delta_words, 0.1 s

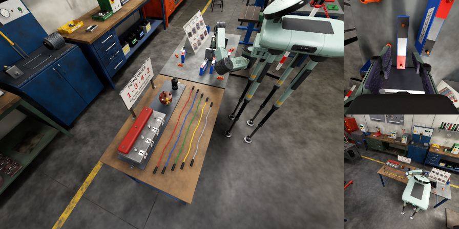R 336 796 1192, 0 100 0, -95 0 30, 45. Base. Camera 947, -6 82 57, 100 7 0

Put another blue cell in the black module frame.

R down 5 near 3 cw 2 B500500500
